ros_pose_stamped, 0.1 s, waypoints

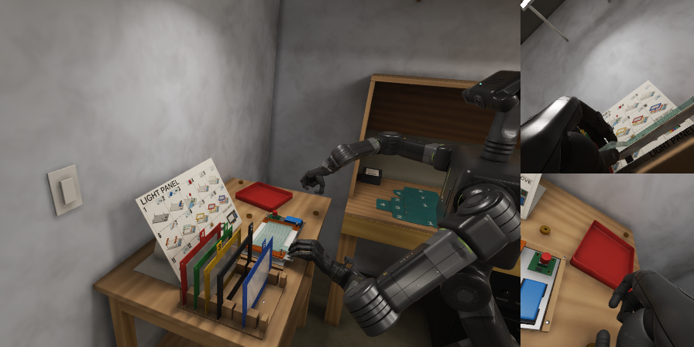R 524 -160 120, 1 0 -100, 97 -25 1, 18, tips 17 24 107, 17 70 107, 6 43 74, -10 41 66, -22 39 59. L 477 146 31, 96 10 -28, -28 -2 -96, 3, tips 15 -38 124, 21 -56 124, 4 -56 124, -12 -52 122, -27 -54 110. Base. Camera 217 967 656, 41 -83 -37, -88 -47 6
right_pose: {position: {x: 0.5245, y: -0.1600, z: 0.1204}, orientation: {x: 0.791, y: 0.611, z: 0.002, w: 0.003}}
right_gripper: {position: 0.0178}
right_thumb: {thumb_x: 0.0169, thumb_y: 0.0238, thumb_z: 0.1067}
right_index: {index_x: 0.0169, index_y: 0.0699, index_z: 0.1074}
right_middle: {middle_x: 0.0065, middle_y: 0.0433, middle_z: 0.0737}
right_ring: {ring_x: -0.0097, ring_y: 0.0406, ring_z: 0.0659}
right_little: {little_x: -0.0216, little_y: 0.0394, little_z: 0.0593}
left_pose: {position: {x: 0.4773, y: 0.1463, z: 0.0308}, orientation: {x: -0.592, y: 0.537, z: -0.399, w: 0.450}}
left_gripper: {position: 0.0027}
left_thumb: {thumb_x: 0.0150, thumb_y: -0.0383, thumb_z: 0.1243}
left_index: {index_x: 0.0212, index_y: -0.0557, index_z: 0.1243}
left_middle: {middle_x: 0.0037, middle_y: -0.0563, middle_z: 0.1241}
left_ring: {ring_x: -0.0123, ring_y: -0.0519, ring_z: 0.1219}
left_little: {little_x: -0.0274, little_y: -0.0539, little_z: 0.1096}
base: {forward: 0.0000, left: 0.0000, turn_left: 0.000}

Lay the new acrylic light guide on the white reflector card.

right_pose: {position: {x: 0.5249, y: -0.1600, z: 0.1203}, orientation: {x: 0.791, y: 0.611, z: 0.002, w: 0.003}}
right_gripper: {position: 0.0191}
right_thumb: {thumb_x: 0.0171, thumb_y: 0.0240, thumb_z: 0.1067}
right_index: {index_x: 0.0165, index_y: 0.0699, index_z: 0.1073}
right_middle: {middle_x: 0.0065, middle_y: 0.0438, middle_z: 0.0734}
right_ring: {ring_x: -0.0097, ring_y: 0.0406, ring_z: 0.0653}
right_little: {little_x: -0.0214, little_y: 0.0394, little_z: 0.0593}
left_pose: {position: {x: 0.4774, y: 0.1459, z: 0.0277}, orientation: {x: -0.593, y: 0.537, z: -0.397, w: 0.449}}
left_gripper: {position: 0.0000}
left_thumb: {thumb_x: 0.0167, thumb_y: -0.0606, thumb_z: 0.1152}
left_index: {index_x: 0.0200, index_y: -0.0429, index_z: 0.1190}
left_middle: {middle_x: 0.0046, middle_y: -0.0513, middle_z: 0.1221}
left_ring: {ring_x: -0.0123, ring_y: -0.0523, ring_z: 0.1218}
left_little: {little_x: -0.0274, little_y: -0.0536, little_z: 0.1096}
base: {forward: 0.0002, left: -0.0001, turn_left: 0.001}
